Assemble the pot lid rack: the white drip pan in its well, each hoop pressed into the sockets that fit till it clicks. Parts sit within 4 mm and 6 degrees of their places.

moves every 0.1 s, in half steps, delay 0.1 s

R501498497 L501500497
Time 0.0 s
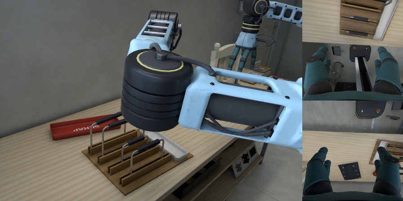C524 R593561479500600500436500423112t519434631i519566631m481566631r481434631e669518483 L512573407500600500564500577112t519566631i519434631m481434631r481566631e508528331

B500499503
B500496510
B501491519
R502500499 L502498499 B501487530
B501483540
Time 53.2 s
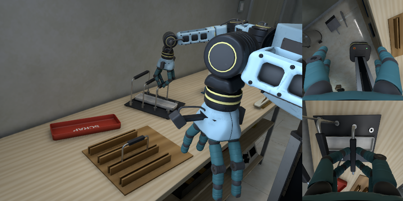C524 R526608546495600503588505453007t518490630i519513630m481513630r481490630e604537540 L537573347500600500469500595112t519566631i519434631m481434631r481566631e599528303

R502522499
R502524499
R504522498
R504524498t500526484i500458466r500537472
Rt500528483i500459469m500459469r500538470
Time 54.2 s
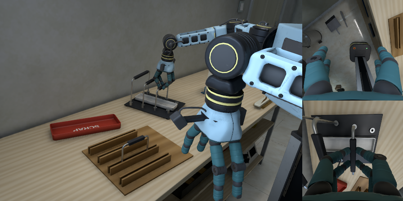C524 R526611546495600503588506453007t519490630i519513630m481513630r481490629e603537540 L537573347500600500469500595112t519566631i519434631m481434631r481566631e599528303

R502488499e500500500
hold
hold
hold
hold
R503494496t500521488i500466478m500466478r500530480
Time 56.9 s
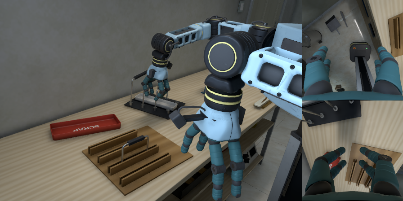C524 R513601491493600507579510440032t518476631i519524631m481524631r481476631e578535536 L537573347500600500469500595112t519566631i519434631m481434631r481566631e599528303

R470506351499512503500e380492428
R469506353499512503500e380492415
R469506353501512502500e388492402
R469506353502512504500e396494392
R470506351502512504500
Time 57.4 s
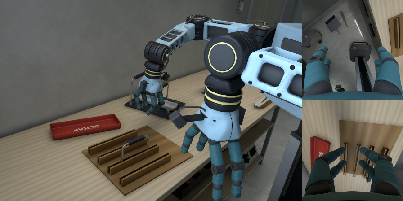C524 R507603461492599508573511433032t518476631i519524631m481524631r481476631e555533522 L537573347500600500469500595112t519566631i519434631m481434631r481566631e599527303

R469506353500512504500
R473506367499512503500
R478508387499510503500
R483514417499508503500
R490518445
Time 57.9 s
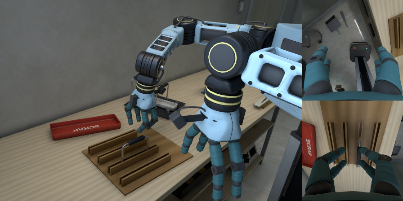C524 R501604434492599510568513427032t518476631i519524631m481524631r481476631e539534499 L537573346500600500469500595112t519566631i519434631m481434631r481566631e600528303

R495516471
hold
hold
hold
hold
hold
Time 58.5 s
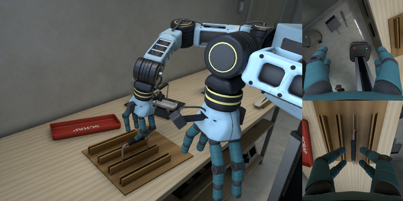C524 R500607429491599510566513426032t518476631i519524631m481524631r481476631e536535492 L537573347500600500469500595112t519566631i519434631m481434631r481566631e600528303

R501498502
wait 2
R500518504t500505500i500495500m500495500r500505500
R500534504
R501544506t500505500
R502540504t500505500i500495500m500496500r500505500
R502528504t500505500i500495500m500496500r500505500
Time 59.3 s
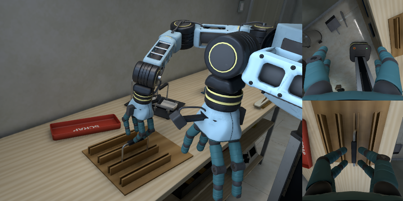C524 R500611430491599510567513427023t518480631i519520631m481520631r481480631e536537492 L537573347500600500469500595112t519566631i519434631m481434631r481566631e600528303

R503516501t500505500i500495500m500496500
R503508501t500505500i500495500m500496500r500505500
Rt500505500i500495500m500496500r500505500
Rt500503500i500501500m500496500
Rt500501500i500499500m500499500r500501500
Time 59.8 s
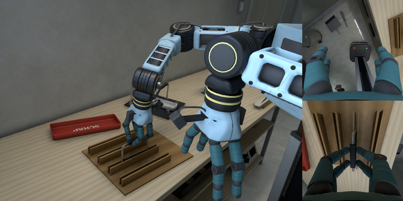C524 R500615430491599510566513426012t518487631i519515631m481515631r481486631e536539491 L537573347500600500469500595112t519566631i519434631m481434631r481566631e600528303

Rt500512494i500481491m500482492r500517492
Rt500523487i500464478m500467479r500532479
Rt500530480i500457466m500458467r500541467
Ri500458468m500459469r500540469
R501490502499502498500t500528482
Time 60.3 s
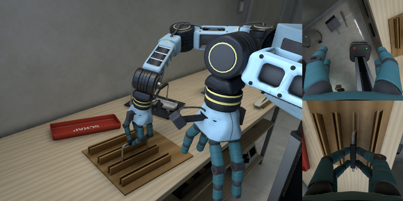C524 R500615430491599510567513427007t518489630i519513630m481513630r481489630e536539491 L537573346500600500469500595112t519566631i519434631m481434631r481566631e600528303

R501478502493502494500
R501462502492500493500
R501448502492500493500
R507444514496498495500
R515450537496498497500
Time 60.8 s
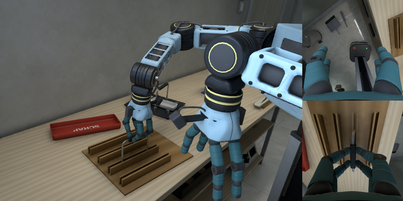C524 R500610430495600506567508426007t518490630i519513630m481513630r481489630e537537493 L537573347500600500469500595112t519566631i519434631m481434631r481566631e600528303

R528464569500494500500
R540478598500492500500
R547490619500490500500e557486603
R552496628500488500500
R553500632500488500500
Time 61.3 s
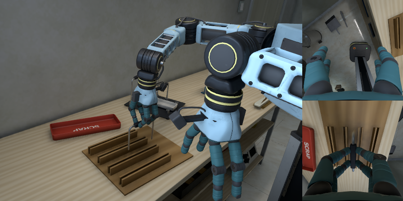C524 R504604443495600505570507428007t518490630i519513630m481513630r481489630e543534507 L537573347500600500469500595112t519566631i519434631m481434631r481566631e600528303

R553500632502488499500
R553502632501488497500
R553502632501488497500
R553502632501488497500
R553502632502488499500
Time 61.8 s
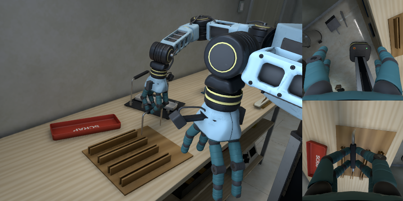C524 R514604469495600504575507435007t518490630i519513630m481513630r481489630e562534528 L537573347500600500469500595112t519566631i519434631m481434631r481566631e600528303

R553500632502486499500
R553500632502486499500
R553500632502488499500e627506531
R555500631502488499500
R555500631502488499500
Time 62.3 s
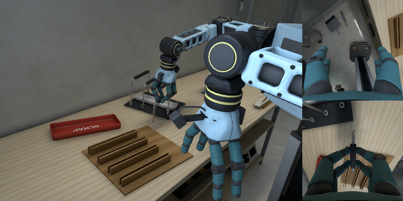C524 R524604496494600503581506442007t518490630i519513630m481513630r481489630e587535539 L537573347500600500469500595112t519566631i519434631m481434631r481566631e599528303

R552500630502488499500
R553500632502488499500
R552500630500488500500e589500491
R551500622501490502500e576504488
R545502609503490501500
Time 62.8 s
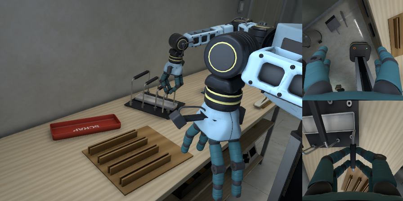C524 R534605522494600503586506449007t518490630i519513630m481513630r481489630e610535540 L537573347500600500469500595112t519566631i519434631m481434631r481566631e599528303

R536508585503492501500
R525516559502494499500
R515520533t500527483i500458467m500459468
hold
hold
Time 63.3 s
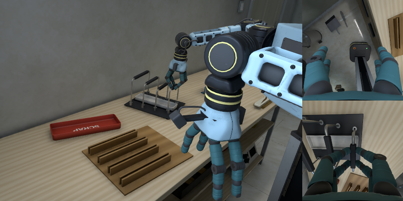C524 R540607539494600502588506453007t518490630i519513630m481513630r481489630e618535538 L537573347500600500469500595112t519566631i519434631m481434631r481566631e599528303

hold
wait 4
R503498496
hold
hold
hold
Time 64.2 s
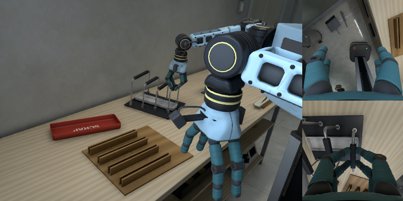C524 R540608539494600503588506453007t518490630i519513630m481513630r481489630e618535538 L537573347500600500469500595112t519566631i519434631m481434631r481566631e599528303

R503504496503500501500
R501510493
R501514493
R500512496
R501512497
R502510499
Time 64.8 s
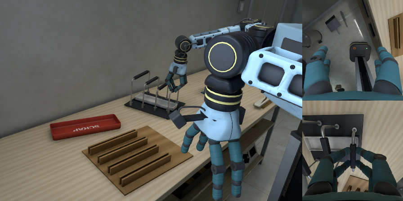C524 R540610538494600504588507453007t518490630i519513630m481513630r481489630e618535539 L537573347500600500469500595112t519566631i519434631m481434631r481566631e599528303

hold
hold
R502500499
hold
hold
hold
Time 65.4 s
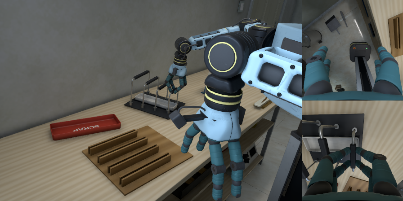C524 R540612539494600504588507453007t518490630i519513630m481513630r481489630e617535539 L537573347500600500469500595112t519566631i519434631m481434631r481566631e599528303

R504506498t500526484
R504514498
R504520498e494508501
R502522499
R502522499
R502524499
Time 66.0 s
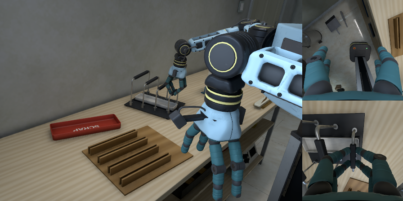C524 R540614539494600504588507453007t518490630i519513630m481513630r481490630e616535539 L537573347500600500469500595112t519566631i519434631m481434631r481566631e599528303

hold
Rt500528482i500459468m500460469
R501512497
R501502497
R501494497
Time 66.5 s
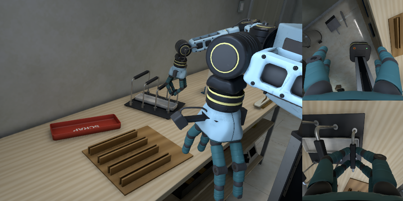C524 R540614539493600504588508453007t519490630i519512630m481512630r481489630e616536539 L538573346500600500469500595112t519566631i519434631m481434631r481566631e599528303

R501488497
hold
hold
hold
hold
hold
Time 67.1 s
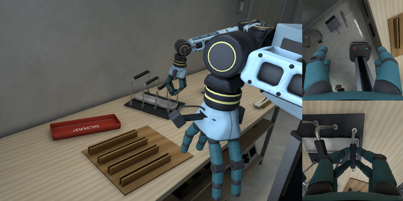C524 R540614539494600504588507453007t519490630i519513630m481513630r481490630e617535539 L537573347500600500469500595112t519566631i519434631m481434631r481566631e599528303

R502492495t500515493i500476488m500477488r500523488
R503494496t500499500i500499500m500501500r500501500
R503496496t500498500i500502500m500502500r500498500
R503496496t500496500i500504500m500504500r500496500
R501494497t500489500i500510499m500510500r500489500
R502488499t500481500i500517499m500517500r500481499
R502478499t500484501i500513500m500513500r500484500
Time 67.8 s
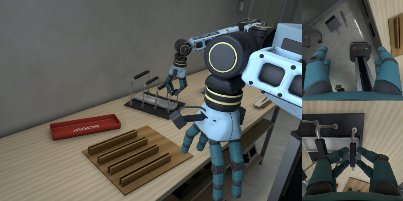C524 R540613538494600504588507453022t519482630i519520631m481520631r481482631e617535539 L537573347500600500469500595112t519566631i519434631m481434631r481566631e599528303

R503462501t500491500m500508500r500490500e510502498
R502438499t500498500e516502497
R504414498e518500496
R504394498e516494497
R504384498e510494498
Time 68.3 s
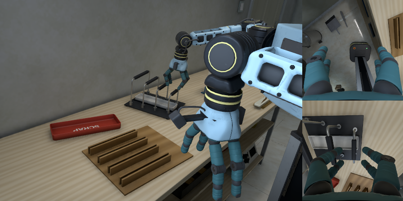C524 R540603539494600504588507453045t519469630i519530631m481530631r481470631e619535538 L537573347500600500469500595112t519566631i519434631m481434631r481566631e599528303

R502390499e504492500
R502406499e498496501
R502438499
hold
hold
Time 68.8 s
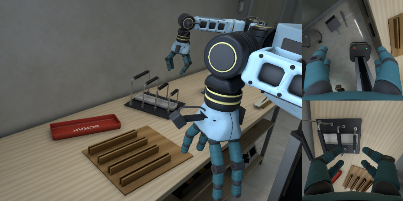C524 R540585539494600504588508453045t519469630i519530631m481530631r481469631e620534538 L537573347500600500469500595112t519566631i519434631m481434631r481566631e599528303

hold
hold
hold
hold
hold
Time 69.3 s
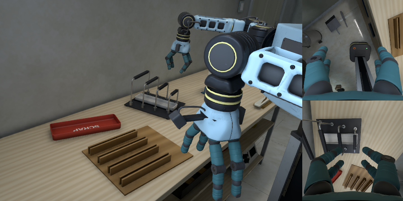C524 R540584539494600504588507453045t519469630i519530631m481530631r481469631e620534538 L537573347500600500469500595112t519566631i519434631m481434631r481566631e599528303

hold
hold
hold
hold
hold
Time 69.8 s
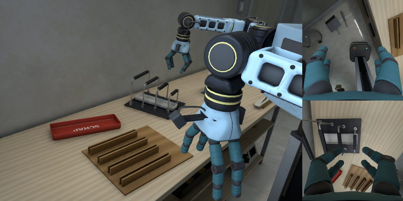C524 R540584539494600504588507453045t519469630i519530631m481530631r481469631e620534538 L537573347500600500469500595112t519566631i519434631m481434631r481566631e599528303

done
